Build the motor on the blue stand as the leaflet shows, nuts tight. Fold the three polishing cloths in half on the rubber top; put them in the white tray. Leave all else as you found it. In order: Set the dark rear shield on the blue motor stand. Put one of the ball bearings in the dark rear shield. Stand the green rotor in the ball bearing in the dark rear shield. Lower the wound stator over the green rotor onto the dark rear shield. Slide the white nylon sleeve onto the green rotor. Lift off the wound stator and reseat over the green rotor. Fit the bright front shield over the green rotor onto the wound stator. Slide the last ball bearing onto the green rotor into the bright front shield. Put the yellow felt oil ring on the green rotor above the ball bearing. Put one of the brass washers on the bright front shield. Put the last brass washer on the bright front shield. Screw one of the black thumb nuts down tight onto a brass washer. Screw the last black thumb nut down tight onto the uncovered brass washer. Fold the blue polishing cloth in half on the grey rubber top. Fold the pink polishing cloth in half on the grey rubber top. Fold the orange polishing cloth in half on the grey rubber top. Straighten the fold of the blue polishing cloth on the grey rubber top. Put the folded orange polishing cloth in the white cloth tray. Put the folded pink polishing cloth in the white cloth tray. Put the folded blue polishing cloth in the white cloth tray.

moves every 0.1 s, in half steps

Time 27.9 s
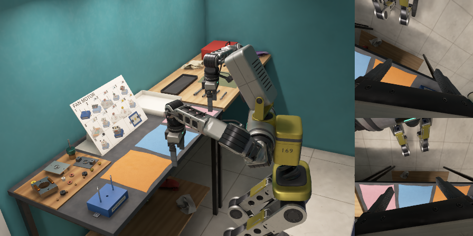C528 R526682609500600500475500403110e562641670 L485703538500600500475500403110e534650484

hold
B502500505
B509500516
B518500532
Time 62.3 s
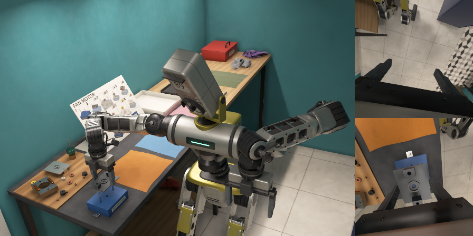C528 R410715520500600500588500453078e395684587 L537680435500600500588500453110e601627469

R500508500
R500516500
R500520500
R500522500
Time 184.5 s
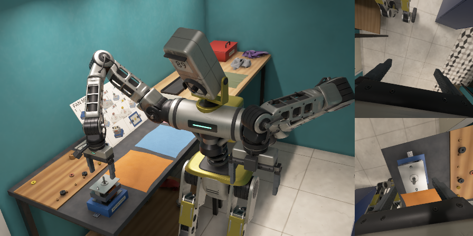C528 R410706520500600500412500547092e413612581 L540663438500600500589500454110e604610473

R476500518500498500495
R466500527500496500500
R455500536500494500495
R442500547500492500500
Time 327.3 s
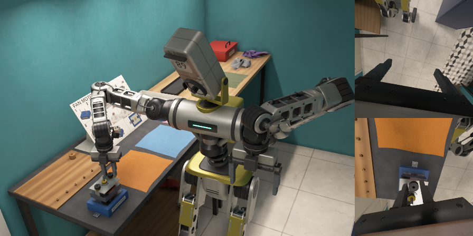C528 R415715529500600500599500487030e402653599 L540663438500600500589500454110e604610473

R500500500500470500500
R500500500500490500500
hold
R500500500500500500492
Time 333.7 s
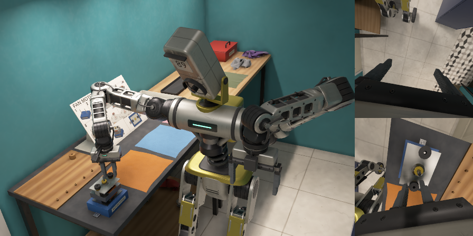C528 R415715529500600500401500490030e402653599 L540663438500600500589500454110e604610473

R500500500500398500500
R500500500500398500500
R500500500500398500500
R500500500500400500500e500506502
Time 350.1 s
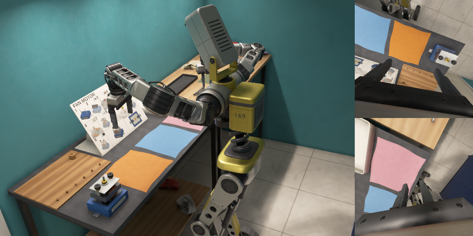C528 R527696701500600500599500514030e596655714 L430669559500600508462507408110e475620498

L496548455510496497500e512554457
L499556462511498493500e509560459
L504564470513502493500e505568464
L509570485513506493500e501576468
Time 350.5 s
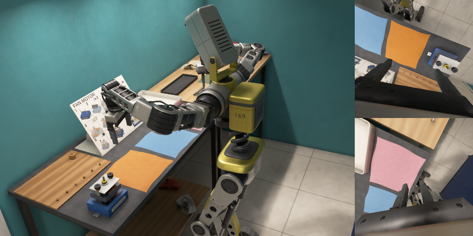C528 R527696701500600500599500514030e596655714 L430681551504598517464517408110e477634489

L512574503513510493500e492578477
L516576519515516491500e485580487
L523576536515522491500e478586494
L528572552515528493500e470586504
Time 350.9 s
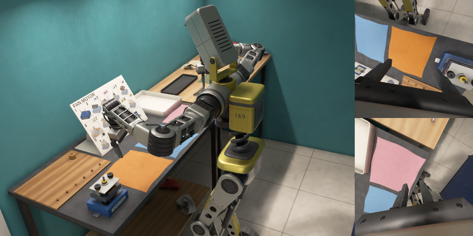C528 R527696701500600500599500514030e596655714 L434698554512595527455530416110e474652485

L533568567514532495500e465584515
L538562577512536499500e458578527
L543552586512540501500e453564538
L547542594512546503500e446554550
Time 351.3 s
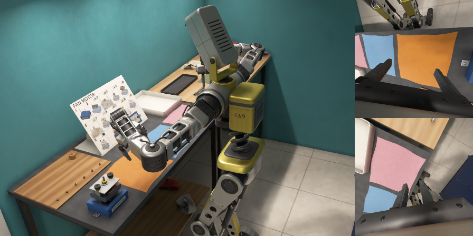C528 R527696701500600500599500514030e596655714 L440710568521593531438537431110e465669491

L553536593510548505500e445544556
L555530587507550509500e445532564
L558524579505552512500e446522568
L556520571503550514500e448510572
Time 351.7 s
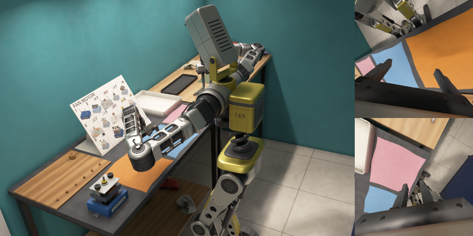C528 R527696701500600500599500514030e596655714 L454718590528592527413536466110e452676505

L555516561501550516500e450498572
L552514550501550518500e456490573
L549514540499548518500e462484571
L542514531496544520500e466476569
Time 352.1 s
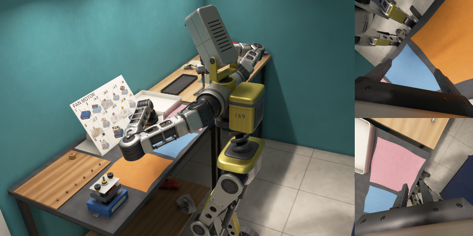C528 R527696701500600500599500514030e596655714 L465722601523596516403523502110e443675521

L534514523494542520500e471474564
L529512514495538518500e477470558
L523512508495534518500e482466551
L516510503495530518500e486466545
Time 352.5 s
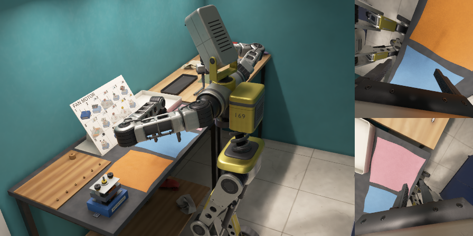C528 R527696701500600500599500514030e596655714 L471724605514599508404512527110e437668534

L510510499495526516500e491472537
L506508498495522514500e493478532
L504506498495518512500e496480530
L502506496495514508500
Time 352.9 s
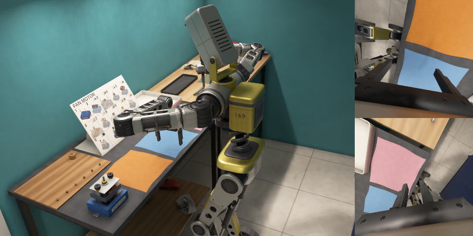C528 R527696701500600500599500514030e596655714 L473727605502600502411501545110e436663542

L502504496496510506500e497486514
hold
hold
hold
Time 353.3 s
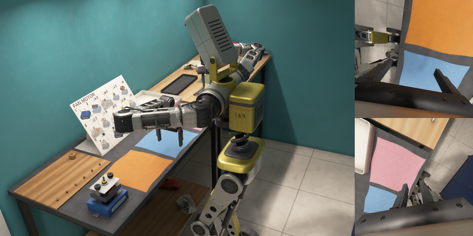C528 R527696701500600500599500514030e596655714 L474727604500600500413500549110e436661544

R498502496500496500500
R495504494500490500500 L500502500500500500496
R491506489500484500500 L500504500
R489508485500480500500 L500504500500500500497
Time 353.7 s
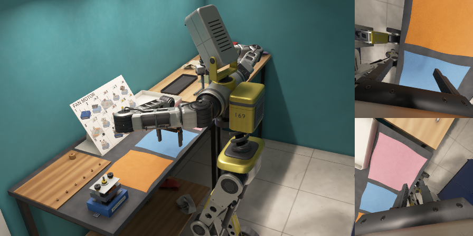C528 R526697699500600500598500521030e594657715 L474727604500600500413500549106e436661544

R488512481500474500500 L500506500
R486514479500468500503 L502506500500500500496
R484514477500466500500 L502506500
R484514475500466500500 L502506500500500500496
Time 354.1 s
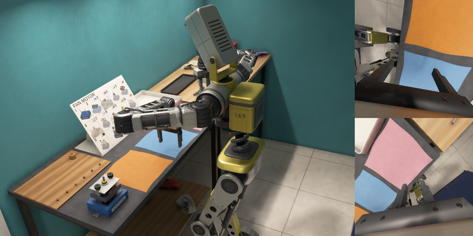C528 R522700694500600500589500545033e588665718 L474729604500600500413500549095e436662544

R484514475500466500500 L500508500
R484514475500466500500e465528507 L500508500500500500497
R484514477500466500500e467518505 L500506498
R484514477500466500500e469512506 L502506498500500500496
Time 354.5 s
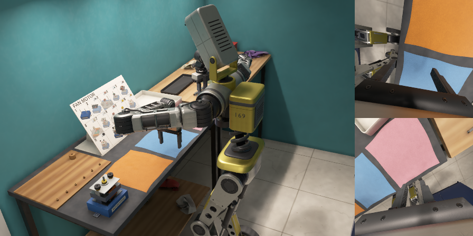C528 R519703689500600500575500567033e580671719 L474730604500600500413500549088e436663544

R484514475500466500500e469508506 L502508498
R484514475500466500500e471508506 L502508500500500500496
R484514475498466500500e472508504 L500506500
R484514477498466500503e474506504 L500506500502500500496
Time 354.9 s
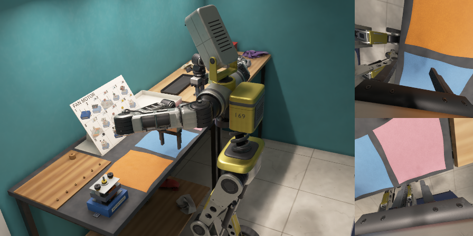C528 R515706683500600500555500584035e574673720 L474732604500600500413500549080e436664545

R482514476500466500500e473502506 L500506500
R482514474500466500500e468502503 L502506498500500500497
R484514475500466500500e468508501 L502506500
R484516477500468502500e472512500 L500508500500500500496
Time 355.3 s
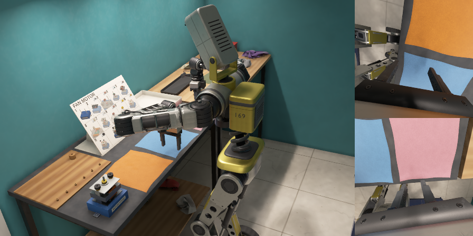C528 R512709678500600500531500595036e566674721 L474733604500600500413500549073e436665545

R486516475500468502500e474510500 L500508498
R488516475500466500500e472504500 L502506498500500500496
R490516475500466500500e472506498 L502506500
R490516475500466500500e472504498 L502506500500500500497
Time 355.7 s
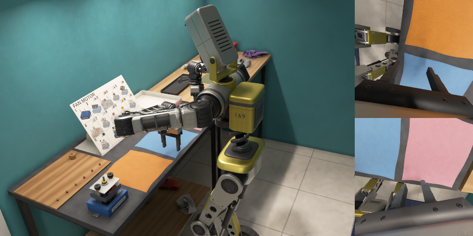C528 R509713673500600500506500600036e560676721 L475735604500600500413500549066e436666545

R492516473500466500500e472506498 L500506500
R492518473500466500500 L500508500500500498496
R492518473498466500500 L500508500
R492518473500466500500e474508496 L500506498500500500496
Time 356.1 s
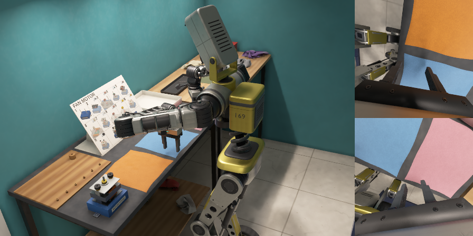C528 R507717667500600500480500598036e554679720 L475736604501600500413500549058e436667544

R492518473500466500500e470504494 L502506498
R492516473500466500500 L502506500500500500496
R492516473500466500500 L502506500
R492518473500466500500 L500508500500500500497
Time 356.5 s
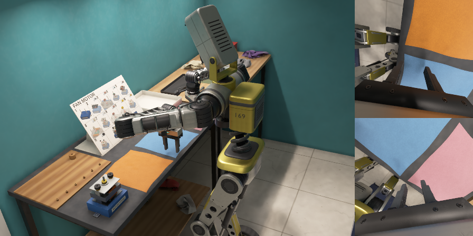C528 R505721661500600500455500589036e547681718 L475738604500600500413500549051e436668545

R492518473498466500500 L500508500
R492518475498466500500e477504492 L500506500500500500496
R492518475500466500500e473502492 L502506498
R490516475500468502500 L502508498500500500497
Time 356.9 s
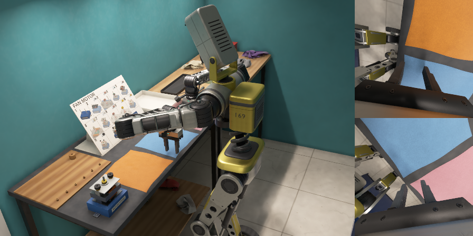C528 R504725655500600500434500575036e541682716 L475739603500600500413500549044e436669545

R492516473500468500500 L500506500
R494516475500470500500 L500506500500500500497
R494516477500472500500
R493518481500474500500 L502504500
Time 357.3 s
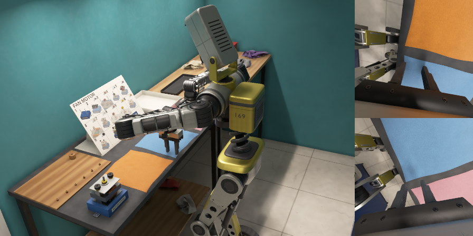C528 R502728650500600500419500558036e536685713 L475741603500600500413500549041e436669545

R495528484500478500500 L500504500
R497538486500484500500 L500506500500500500496
R501540490500490500500
R502538496 L500502500
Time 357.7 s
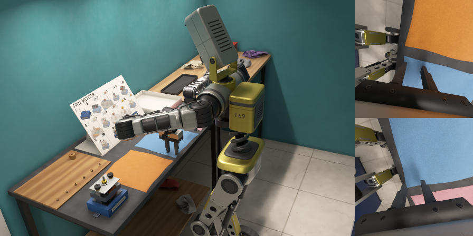C528 R502736647500600500413500549036e534689711 L475741603500600500413500549037e436670545

R502534500 L500502500
R502528500
R500518500 L502502498
R500510500
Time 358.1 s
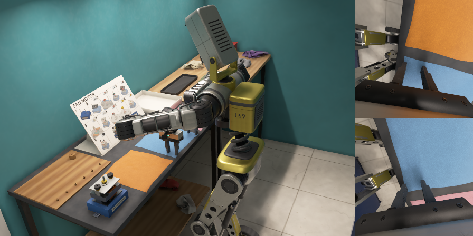C528 R502741647500600500413500549036e536691711 L476742603500600500413500549037e436670545

L500500500
R500502500
hold
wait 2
R500502500 L500504500
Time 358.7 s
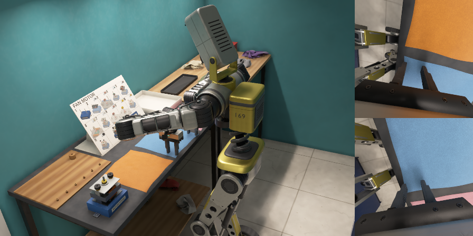C528 R502742647500600500413500549036e536692710 L476742603500600500413500549037e436670545

R500506500 L500506500
R500508500 L500508500
R500508500 L500508500
L500504500500500500497
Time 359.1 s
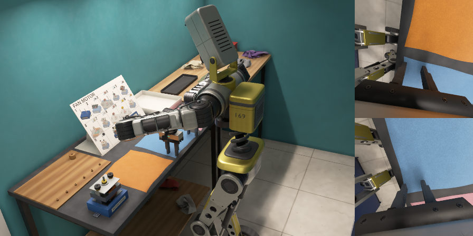C528 R502743647500600500413500549036e537692710 L476743603500600500413500549037e436671545

hold
hold
hold
hold
R498504502500500500492 L498504502500500500493
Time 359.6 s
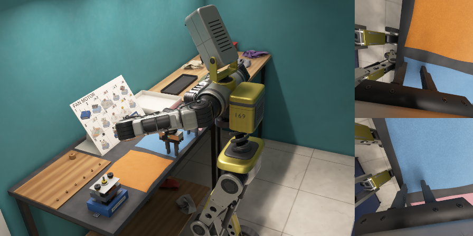C528 R502743647500600500413500549033e537692710 L476743603500600500413500549028e436671545

R496504504500500500490 L496504502500500500490
R494504503500500500494 L494504503500500500494
R492504505500500500490 L492504503500500500490
R492504505 L490504505
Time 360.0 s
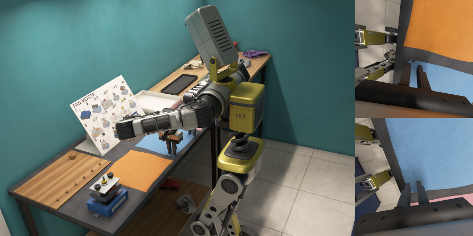C528 R501743648500600500413500549017e537692710 L475743604500600500413500550016e436671545

R490504505500500500494 L490504505500500500495
R489504507 L490504505
R489504507500500502494 L488504505500498502494
R489504507500500502494 L485504507500498502494
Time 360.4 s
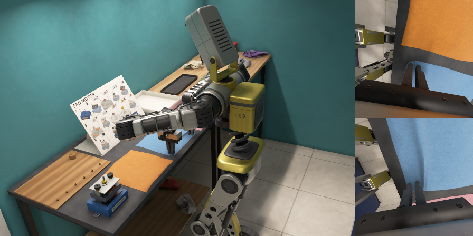C528 R500743648500600499413501549009e537691711 L474743605501600500413501549008e436671545

R489504509 L486504505
R491504507502502500500
L492504503
hold
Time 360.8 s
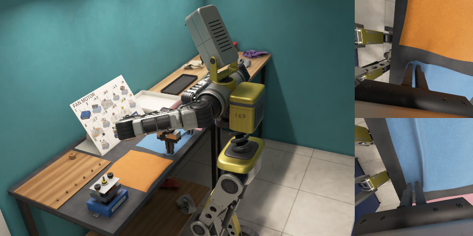C528 R499743649500600500413500549009e536691711 L473743605501600500413501549008e436670545

hold
hold
R496498504 L494498502
R496490504 L494492502
R498486504 L494488502
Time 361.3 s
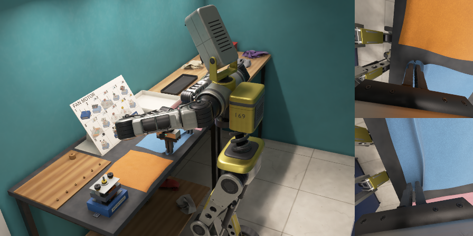C528 R498741649500600500413500550005e536691711 L472741606500600500413500549004e436670545

R500484502 L494486500
R500486502500500500495 L496486500500502500495
R498486502 L498484500
R498488500 L500488500
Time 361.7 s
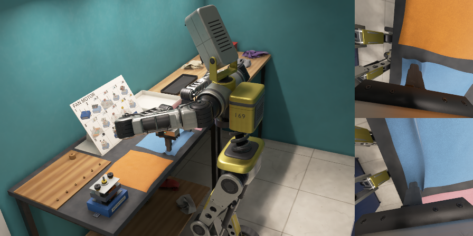C528 R498738650500600500413500550000e536689711 L472738606500600500413500550000e436668545

hold
hold
R494496503500500500510 L494496503500500500510
R487490507500500500526 L487490507500500500527
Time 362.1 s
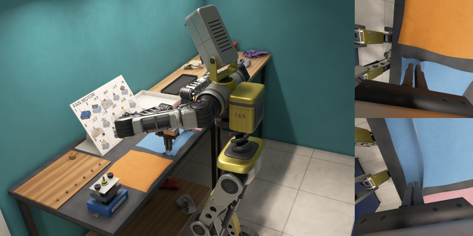C528 R497737650500600500413500550019e535689711 L471737606500600500413500550022e436667545

R479486512 L477486512
R470484518500500500520 L470484518500500500519
R466488523 L466488523
R462494525500500500516 L462492527500500500516
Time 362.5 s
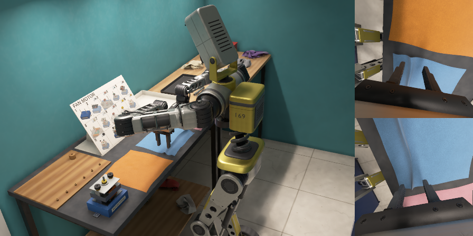C528 R490734654500600500413500550060e534686712 L464734610500600500413500550060e436665545

R462498527 L462498527
R464502525500500500512 L464502527500500500512
R468508521 L470508524
R474514518 L474514520
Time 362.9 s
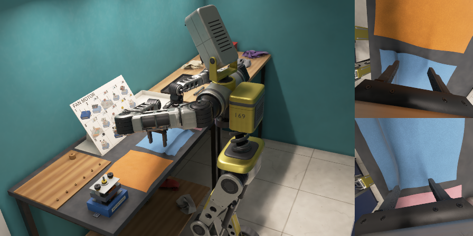C528 R483735659500600499413501549074e533685712 L457735616501600500413501550074e436666548

R483522513 L483522513
R491526507 L492526505
R498524502 L496524502
R500522500502500500503 L498522500500500502503
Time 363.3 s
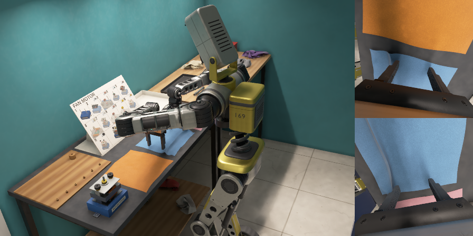C528 R481740661500600500413500549074e533687711 L455740617500600500413500550074e436668549

R500518500 L500518500
R500514500 L500514500
R500510500 L500508500
L500506500
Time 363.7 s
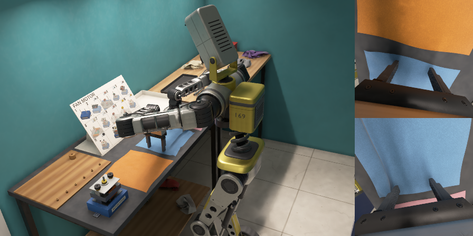C528 R481743661500600500413500550077e533688711 L455743617500600500413500550077e436670550

R500504500500500500497 L500504500500500500497
R500504500500500500496 L500504500500500498508
L500504500500500498510
hold
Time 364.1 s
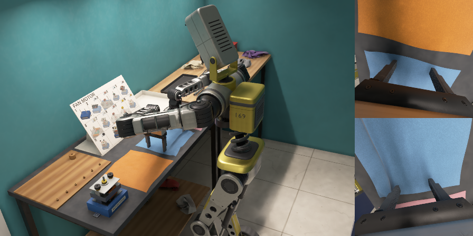C528 R481743661500600500413500549074e533688711 L455743617500600500413500550085e436670550

R500504500500500500503 L498504500500500500490
hold
hold
hold
hold
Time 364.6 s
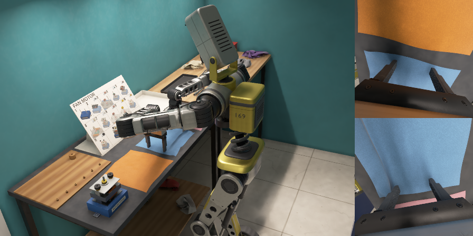C528 R481743661500600500413500549076e533688711 L455743617500600500413500550085e436670550

hold
hold
L500504500
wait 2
R500504500500500500490 L500504500500500500490
R500504500500500500490 L500504500500500500490
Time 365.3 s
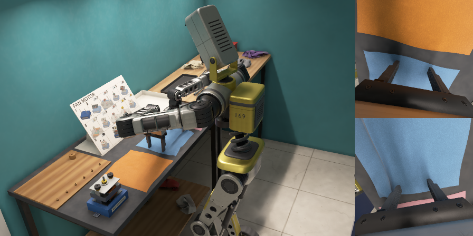C528 R481743661500600500413500549067e533688711 L455743617500600500413500549074e436670550

hold
hold
R500504500500500500490 L500504500500500500490
R500504500500500500490 L500504500500500500490
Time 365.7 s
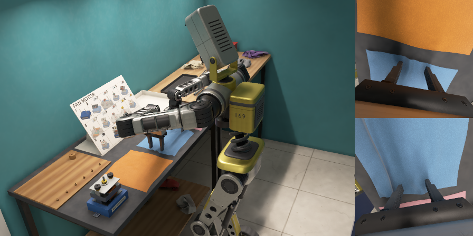C528 R481743661500600500413500549057e533688711 L455743617500600500413500550057e436670550

R500504500500500500503 L500504500500500500503
hold
R500504500500500500490 L500504500500500500493
R500504500500500500490 L500504498500500498490
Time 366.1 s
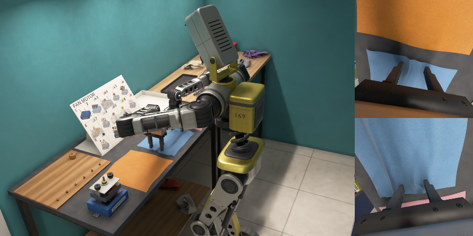C528 R481743661500600500413500549050e533688711 L455743617500600500413500550050e436670550

hold
hold
R500504500500500500490 L500504500500500500492
R500504500500500500490
